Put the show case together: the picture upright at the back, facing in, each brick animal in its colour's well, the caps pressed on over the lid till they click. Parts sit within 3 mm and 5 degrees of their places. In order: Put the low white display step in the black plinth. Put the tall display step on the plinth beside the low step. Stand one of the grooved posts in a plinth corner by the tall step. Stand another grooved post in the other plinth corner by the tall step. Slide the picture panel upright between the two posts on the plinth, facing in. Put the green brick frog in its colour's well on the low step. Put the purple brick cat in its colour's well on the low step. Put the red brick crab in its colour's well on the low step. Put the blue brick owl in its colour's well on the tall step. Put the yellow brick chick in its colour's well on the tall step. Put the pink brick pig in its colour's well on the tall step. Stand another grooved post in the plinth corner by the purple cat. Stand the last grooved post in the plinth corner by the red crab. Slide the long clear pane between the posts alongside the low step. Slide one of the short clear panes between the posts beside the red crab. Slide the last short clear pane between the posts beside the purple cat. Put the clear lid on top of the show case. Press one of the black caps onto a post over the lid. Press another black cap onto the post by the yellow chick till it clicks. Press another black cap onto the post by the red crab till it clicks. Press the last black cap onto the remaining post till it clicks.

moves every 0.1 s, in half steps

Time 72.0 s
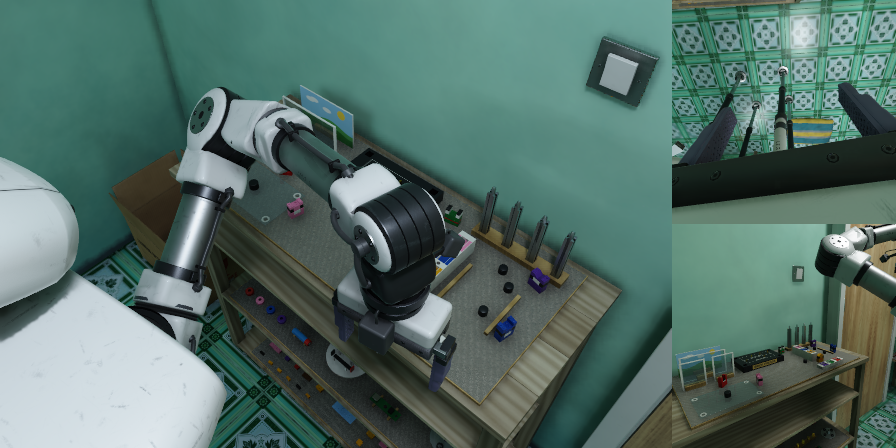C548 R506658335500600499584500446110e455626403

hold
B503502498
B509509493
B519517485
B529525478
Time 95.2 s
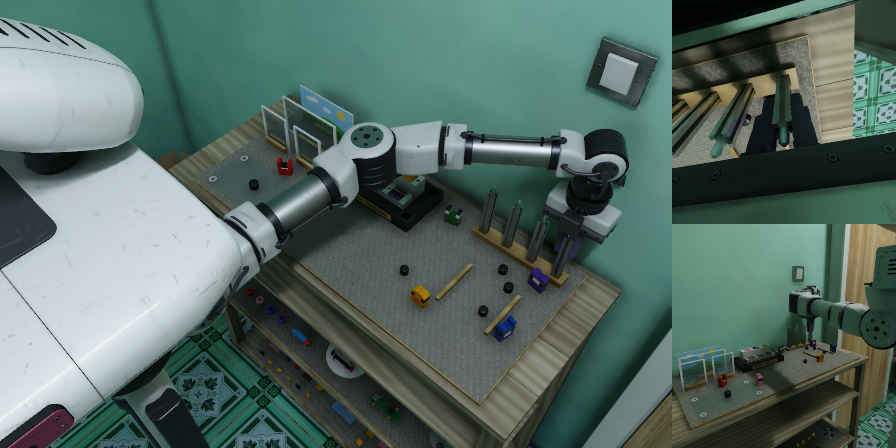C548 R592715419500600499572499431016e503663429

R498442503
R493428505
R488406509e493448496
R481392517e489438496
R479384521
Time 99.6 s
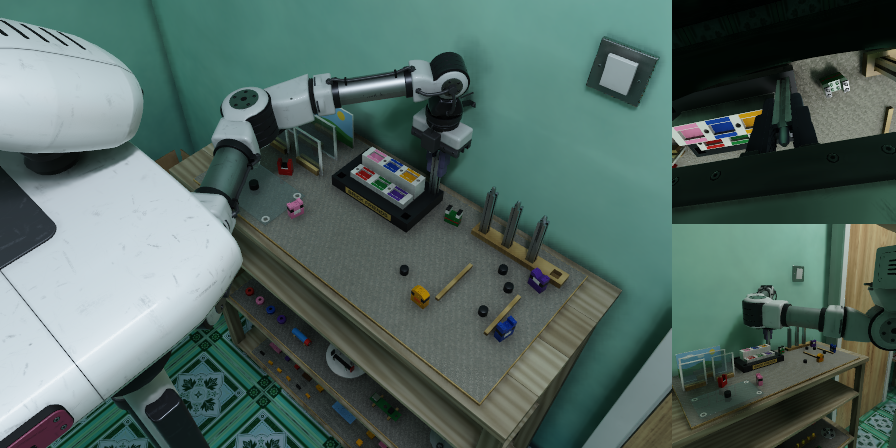C548 R539714471500600499573500432016e451665458

hold
R500500500
hold
hold
hold
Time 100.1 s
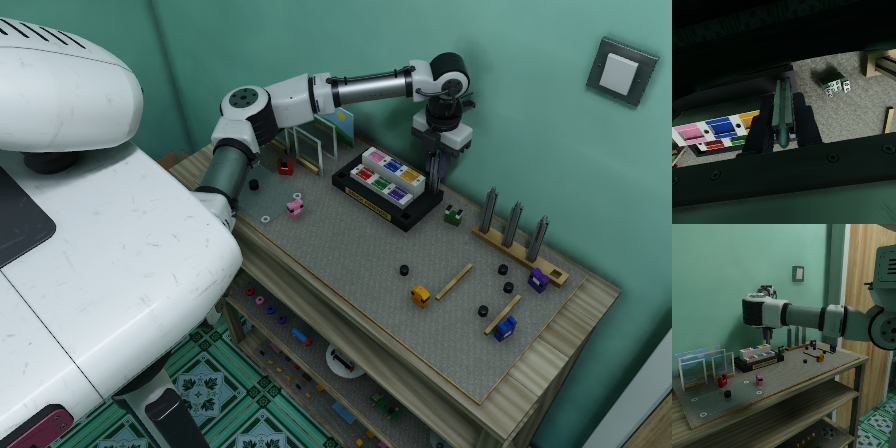C548 R539714471500600499573500432021e451665458

hold
hold
hold
R500480500
R500456500
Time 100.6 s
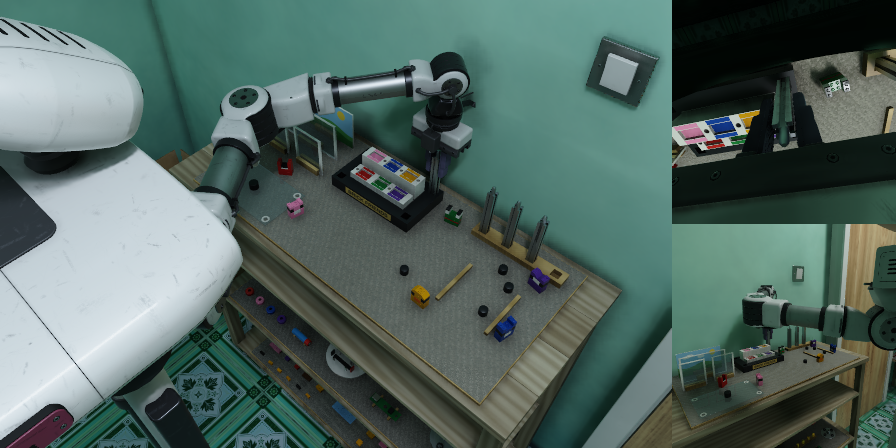C548 R539713471500600499573500432021e451664458

R503426495
R510414490e517452491
R532426467e537456487
R556452442500502500508e554468482
R576480421
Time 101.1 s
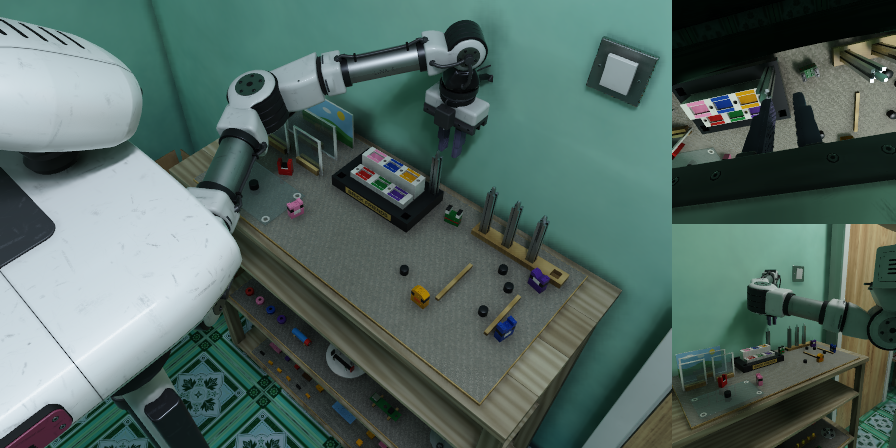C548 R545696465500600499573500431021e458655455

R583496413498502499500
R576508421
R560514437e554502477
R537520463
R517522482
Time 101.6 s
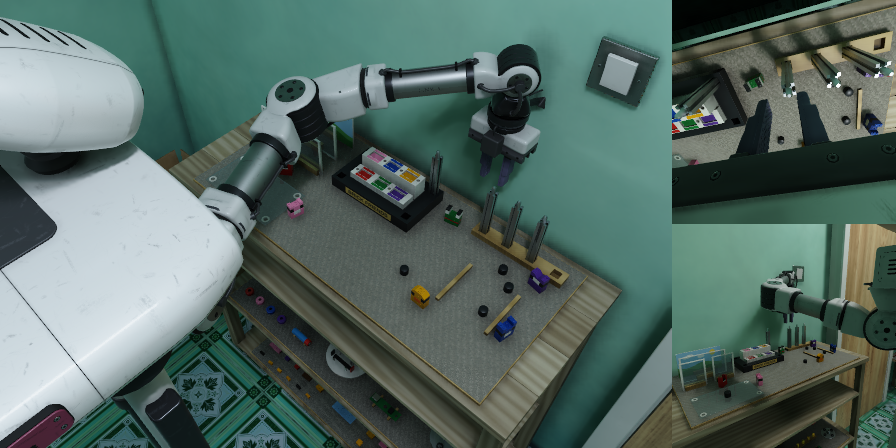C548 R561697448500600498572499431029e474655450

R505518496
hold
hold
hold
hold
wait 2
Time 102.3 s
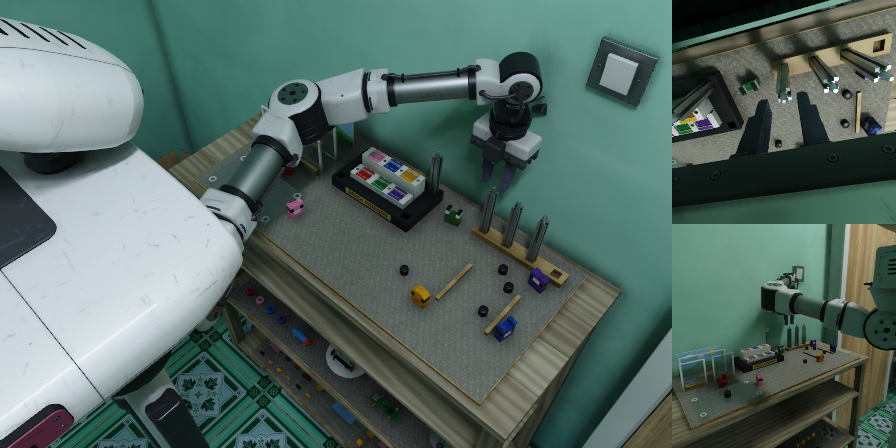C548 R563700447500600498572499431029e474656450

R500512500
R500528500502502501500
R500542500
R500548500
R500550500
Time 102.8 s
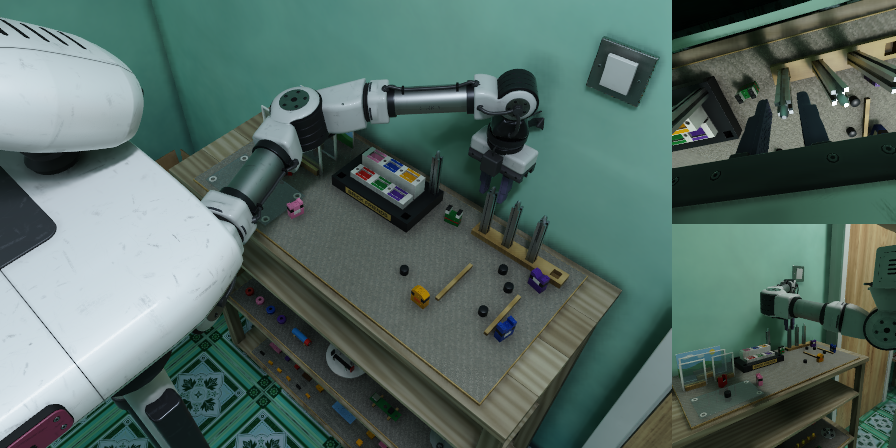C548 R563709447499600499572500430029e474661451

R500548500e498520503
R500540500e494514503
R500526500
R500512500
R500504500
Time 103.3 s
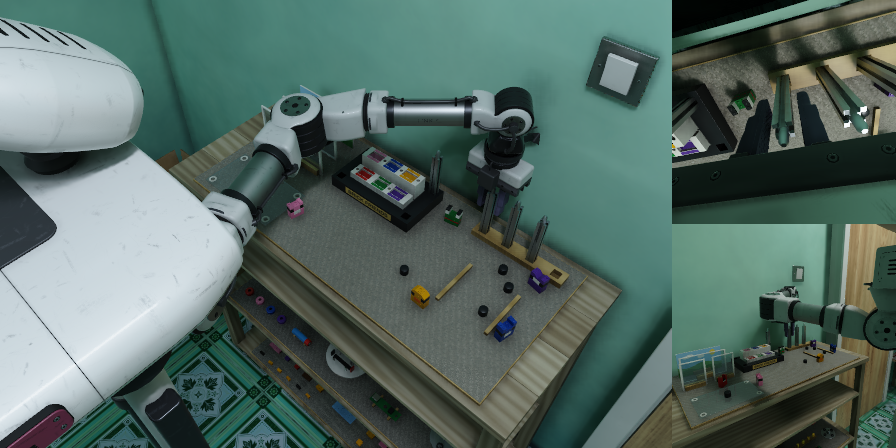C548 R563716447500600499572500430029e474664451

hold
R500500500500500500471
hold
hold
hold
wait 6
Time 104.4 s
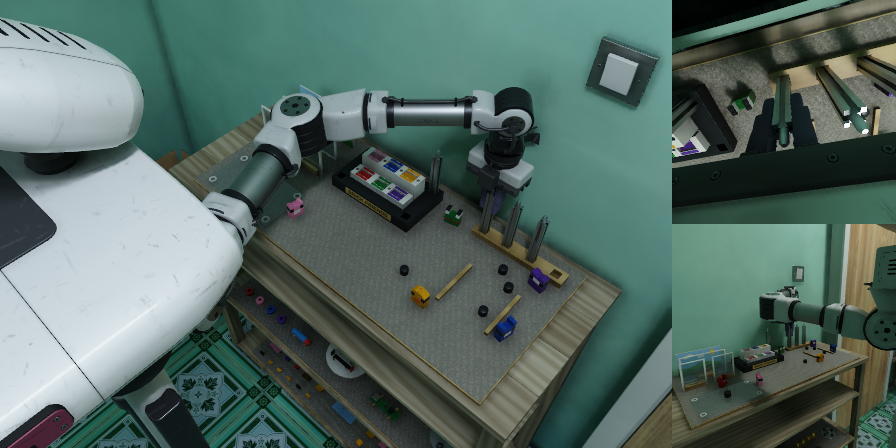C548 R563716447500600499572500430016e474664451

R500480500
R498460503
R490438510
R477426521e485460503
R461412538e464452507
